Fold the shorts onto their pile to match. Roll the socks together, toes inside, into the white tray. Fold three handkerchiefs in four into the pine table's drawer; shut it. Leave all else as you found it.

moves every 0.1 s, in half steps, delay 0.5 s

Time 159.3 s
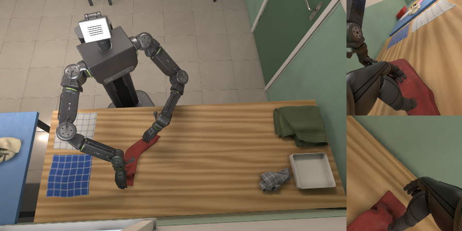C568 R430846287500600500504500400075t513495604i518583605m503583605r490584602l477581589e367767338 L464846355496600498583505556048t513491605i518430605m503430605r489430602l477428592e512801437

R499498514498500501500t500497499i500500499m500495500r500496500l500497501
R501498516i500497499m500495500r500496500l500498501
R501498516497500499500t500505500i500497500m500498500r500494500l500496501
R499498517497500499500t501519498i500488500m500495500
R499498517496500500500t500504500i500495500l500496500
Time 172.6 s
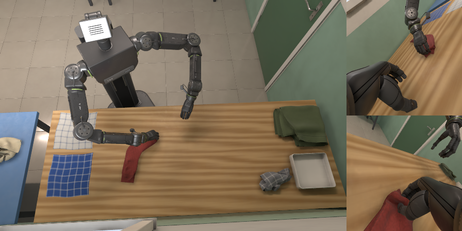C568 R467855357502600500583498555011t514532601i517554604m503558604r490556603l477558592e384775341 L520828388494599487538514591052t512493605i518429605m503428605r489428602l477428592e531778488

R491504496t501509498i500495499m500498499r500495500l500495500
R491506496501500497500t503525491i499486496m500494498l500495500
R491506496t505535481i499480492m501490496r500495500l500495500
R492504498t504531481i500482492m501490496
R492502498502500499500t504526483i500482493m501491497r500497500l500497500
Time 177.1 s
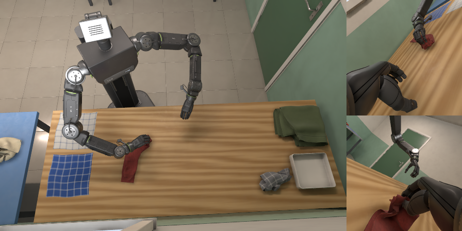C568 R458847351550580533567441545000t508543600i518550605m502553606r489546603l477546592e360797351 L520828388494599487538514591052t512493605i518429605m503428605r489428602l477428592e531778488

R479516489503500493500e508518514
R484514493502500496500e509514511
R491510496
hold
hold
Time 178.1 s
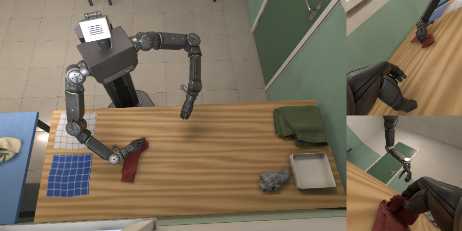C568 R451850346562567541556426537000t508544599i518550605m502553607r489546603l477546592e360807359 L520828388494599487538514591052t512493605i518429605m503428605r489428602l477428592e531778488

R497496499495500508500t505486505i500499500m502497499r500505499l500506500
R496496500494500509500t505482505i501502500m502499499r501507499l500506500
R496496500494500509500t505483504i500501500m501498498r501504500
R497496502493500511500t504485502i500505500m500503499r500505500l500506500
R497496499493500511500t501496501i500502500m500501500r500502500l500503500
R497496499491500512500t499497500i500505500m500506501r500505500l500506500
R497496499491500512500t498501499i500502500m500503500r500503500l500503500
R496496500491500512500t499497499i500505500m500506500r500505500l500505500
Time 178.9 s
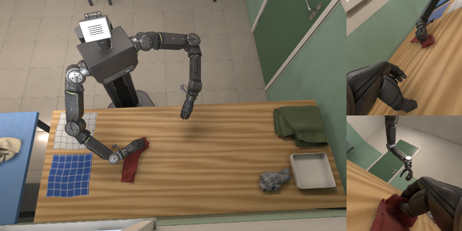C568 R451850346559571539559429539006t511533603i518550605m503552606r489550602l477551592e359806358 L520828388494599487538514591052t512493605i518429605m503428605r489428602l477428592e531778488

R494496499491500515500t499500500i500502500m500501500r500501500l500501500
R493496497487500520500t500496500i500505500m500505500r500505500l500505500
R492496498482500525500t500498500i500502500m500502500r500502500l500503500
R488498496480500529500t500495500i500505500m500505500r500505500l500506500
R487496494478500533500t500498500i500501500m500501500r500501500l500501500
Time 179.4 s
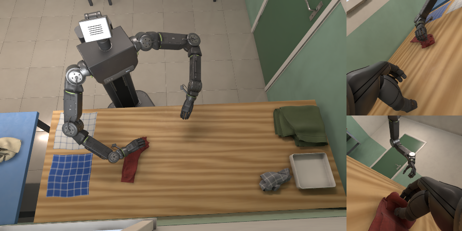C568 R450849345552578535565437543021t513522605i518556605m504556605r490556602l477558592e357803356 L520828388494599487538514591052t512493605i518429605m503428605r489428602l477428592e531778488

R486496492477500535500t500495500i500505500m500505500r500505500l500505500e497450469
R485498491476500538500t500498500i500502500m500502500r500502500l500501500
R478500488479500534500t500496500i500504500m500504500r500504500l500504500
R474502485480500529500t500498500i500501500m500501500r500502500l500501500
R474504485482500525500t500496500i500503500m500503500r500503500l500503500
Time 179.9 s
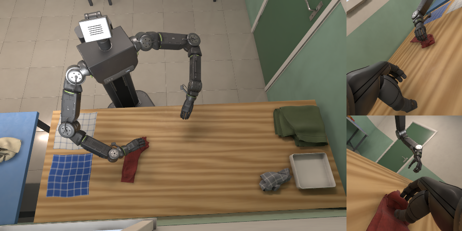C568 R448849345540588526573452549030t513518604i518560605m503561605r490561602l477563592e354798353 L520828388494599487538514591052t512493605i518429605m503428605r489428602l477428592e531778488

R475502487484500524500t500498500
R483496492488500519500t500497500i500503500m500503500r500502500l500503500
R490488495491500512500r500502500
R493478497494500509500
R494468499497500507500t500498500i500501500m500501500r500502500l500501500
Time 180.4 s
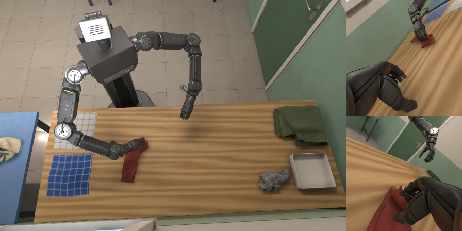C568 R444850342516598511582480554039t512514605i518565605m503565605r490566602l477567592e354789347 L520828388494599487538514591052t512493605i518429605m503428605r489428602l477428592e531778488

R496462500497500507500
R496460500i500502500m500501500
R497466499498500504500m500501500
R497472499
R498482501498500501500
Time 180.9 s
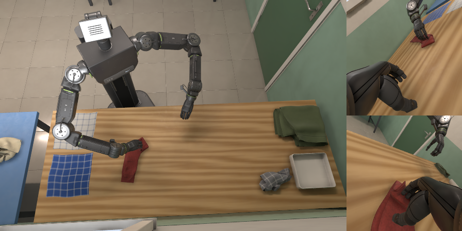C568 R441849339504600502583496555045t512510605i518568605m503568605r489569602l476571592e354785345 L520828388494599487538514591052t512493605i518429605m503428605r489428602l477428592e531778488

hold
hold
hold
R509498506498500504500t500502500i500498500m500498500r500498500l501498500
R518498515494500509500t501507500i499497500r500496500l501496500
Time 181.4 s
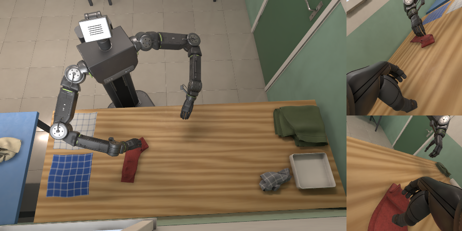C568 R440842339500600500583500555048t512509605i518570605m503569605r489570602l476571592e353781344 L520828388494599487538514591052t512493605i518429605m503428605r489428602l477428592e531778488

R530498522491500515500t500502500i500498500m500498500r500498500l500499500e543490485
R536500527488500519500t500505500i500497500m500498500r500496500l500496500e552488485
R540498527487500520500t501518497i500490499m500494499e562488486
R541500529485500521500t500504500i500495500m500495500r500495500l500496500e565490488
R541508529485500521500t500502500i500498500m500499500l500497500
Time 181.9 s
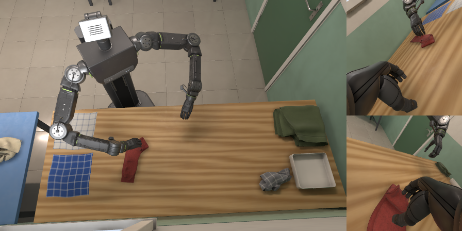C568 R440841339499600499583501555047t512510605i518569605m503569605r489569602l477570592e353780344 L520828388494599487538514591052t512493605i518429605m503428605r489428602l477428592e531778488

R539518530485500521500t500505499i500496500m500496500r500496500l500496500
R535530526485500521500t500498500i500498500m500498500r500498500l500499500
R529538520487500520500t500503500i500497500m500498500r500498500l500498500
R517538513t500495501i500501500m500498500
R507532507495500508500
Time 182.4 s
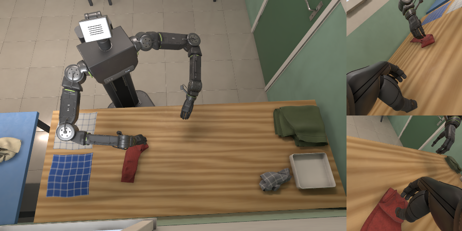C568 R448841344485598490582518554027t513522604i518561605m503563605r490563602l477565592e363778341 L520828388494599487538514591052t512493605i518429605m503428605r489428602l477428592e531778488

R499526503
R497522502t500499500
R498520501
R498518501i500499500
R498514501
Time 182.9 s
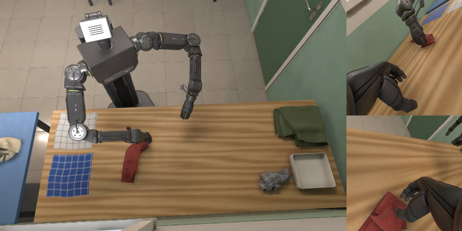C568 R454848348472594482579534552026t513521604i518560605m503561605r490560602l477562592e377780341 L520828388494599487538514591052t512493605i518429605m503428605r489428602l477428592e531778488

R498512501
hold
hold
hold
hold
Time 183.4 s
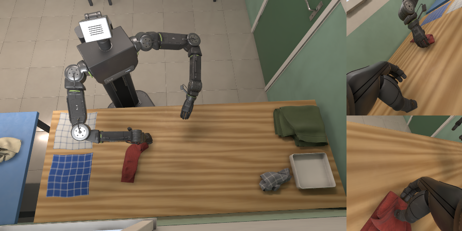C568 R454853348471594481578535552028t513519604i518560605m503559605r490560602l477562592e379782342 L520828388494599487538514591052t512493605i518429605m503428605r489428602l477428592e531778488

hold
R497502499497500502500t500503500i500499500r500495500l500495500
R497504499496500505500t500508499i500496500m500498500r500494500l500494500
R496504500494500509500t500501500i500499500m500500501r500497500l500496500
R496502500493500511500t500506499i500497500m500498500r500497500l500497500
R496502500493500511500t501510497i500495499m500496499r500497500l500497500
R496502500493500511500t501514496i500493498m500495498
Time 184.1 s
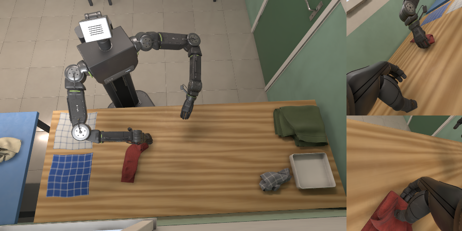C568 R454854348471594481578535552028t513519604i518559605m503559605r490560602l477562592e379783342 L520828388494599487538514591052t512493605i518429605m503428605r489428602l477428592e531778488

R497502499494500509500t501512496i500494498m500496499r500497500l500498500
R497500499494500509500i500495499m500497500l500498500
R497500499495500508500t501506499m500498500
R494500499495500508500r500499500
Rt500506499i499496499m500498500r500498500l500498500
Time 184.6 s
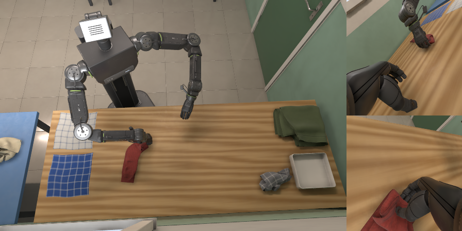C568 R454854348464590476575543550012t513529602i518553604m503555604r490553602l477555592e383782343 L520828388494599487538514591052t512493605i518429605m503428605r489428602l477428592e531778488

R494502499496500505500t500507498i499495499m500497500r500497500l500498500
Rl500497500
R496502500498500504500t501507497i500494498m500497499r500498500
R494500499498500504500t501508497m500497499r500498500l500498500
hold
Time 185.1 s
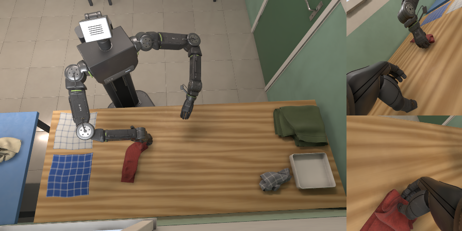C568 R453854348459587473573549548006t514533602i518551604m503553604r490551602l477553592e385782343 L520828388494599487538514591052t512493605i518429605m503428605r489428602l477428592e531778488

hold
R496500500498500501500
hold
hold
hold
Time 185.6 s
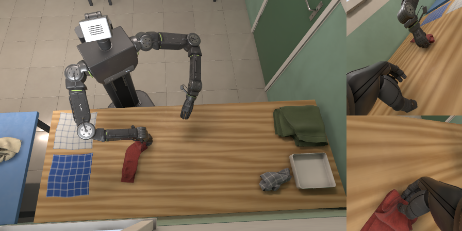C568 R453855347457585471571552547005t513533602i517550604m503551604r489548602l476549592e386782343 L520828388494599487538514591052t512493605i518429605m503428605r489428602l477428592e531778488

R494494499505500492500
R493486497509498485500
R490476495516498476500
R487472494520498471500e443492491
R486472492522496470500
R486474492523494469500
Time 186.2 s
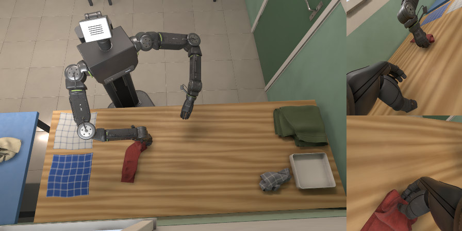C568 R453855347456585471571553547005t513533602i517550604m503551604r489547602l476549592e386781343 L520828388494599487538514591052t512493605i518429605m503428605r489428602l477428592e531778488

R483476492523492469500
R482476490524490466500
R480478487524490466500
R479480485524490466500
R478484483523492469500
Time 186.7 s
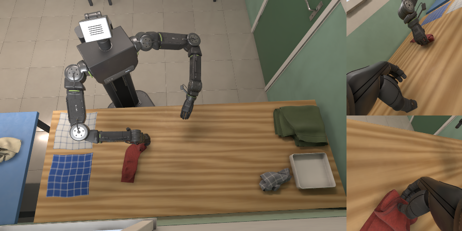C568 R451851347470593480577536553005t513533602i517550604m503551604r489547602l476549592e377780341 L520828388494599487538514591052t512493605i518429605m503428605r489428602l477428592e531778488

R479488485523490469500
R479494485525488473500
R480498482527486472500
R478502480528484473500
R478504480527484472500
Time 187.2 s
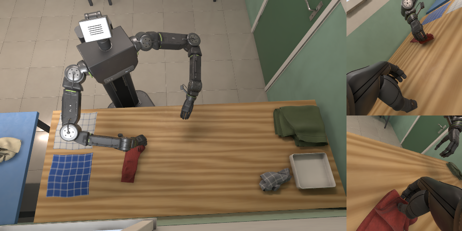C568 R449846344496600497578504563004t513534602i517551604m503551604r489547602l476549592e362783343 L520828388494599487538514591052t512493605i518429605m503428605r489428602l477428592e531778488

R480504482527484472500
R482504483525484475500
R484502486520486478500
R488502488516490483500
R491500494510494489500i500494499
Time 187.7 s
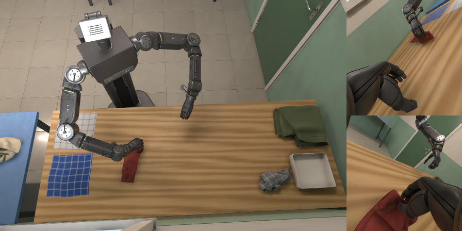C568 R445845341516597517570476568004t514534602i517551604m503551604r489547602l476549592e359789346 L520828388494599487538514591052t512493605i518429605m503428605r489428602l477428592e531778488

hold
hold
Rt500508498i500493498m500497499r500499500l500499500
hold
hold
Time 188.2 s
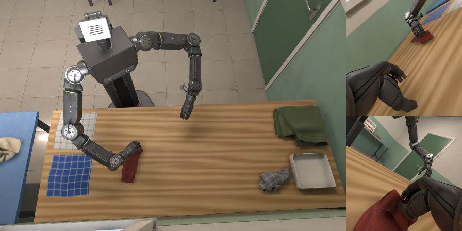C568 R442845338529589535557455568004t514534602i517551604m503551604r489547602l476549592e364793348 L520828388494599487538514591052t512493605i518429605m503428605r489428602l477428592e531778488

Rt500509497i499492498m500496499r500499500l500499500
R496504500500498500500e507494496
R493510497498496501500r500499500e515492491
R493514493496492505500t501510496i500491497m501496499r500498500l501499500e521490492
R492514491494492506500e523490491
R493510493493492504500l500499500e519490493
R494506494493496504500i499492497
R496500498493498504500t500508497i499493497
